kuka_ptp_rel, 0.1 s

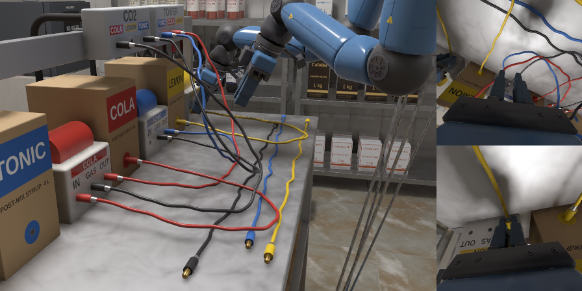R joints 7 11 84 3 -70 -8, 592 -270 51, 41 0 -91, 0 100 0, 12. L joints -48 2 109 -18 -90 62, 421 -60 135, 45 -4 -89, -26 95 -18, 21. Torso joints 753. Base. Camera 209 966 364, 24 -92 -31, -97 -25 0

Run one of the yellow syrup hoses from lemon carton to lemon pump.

R: PTP_REL {A1 0.00, A2 -0.03, A3 0.05, A4 0.00, A5 -0.01, A6 0.00}
R: GRIP(26.9)
